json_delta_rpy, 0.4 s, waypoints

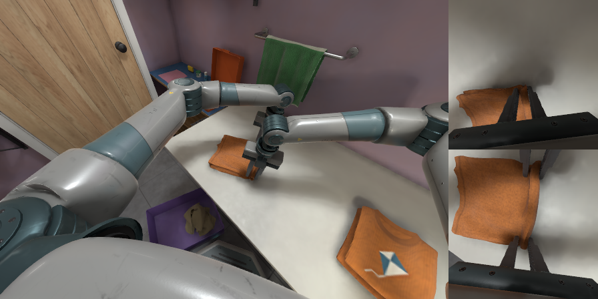R 468 11 21, 0 11 -99, -3 -99 -11, 25. L 639 6 19, -10 11 -99, -4 -99 -11, 24. Base. Head 18 50. Camera 129 23 569, 61 20 -77, 31 -95 0

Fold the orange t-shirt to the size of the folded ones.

{"right": {"position": {"x": 0.0, "y": 6.6, "z": -2.2}, "rotation": {"roll": -0.8, "pitch": -0.2, "yaw": 0.1}, "grip": 0.10}, "left": {"position": {"x": -0.6, "y": 6.8, "z": -2.8}, "rotation": {"roll": -0.9, "pitch": 0.0, "yaw": 0.1}, "grip": 0.11}, "base": {"forward": 0.1, "left": -0.1, "turn_left": 0.0}, "head": {"pan": 0.7, "tilt": -0.1}}
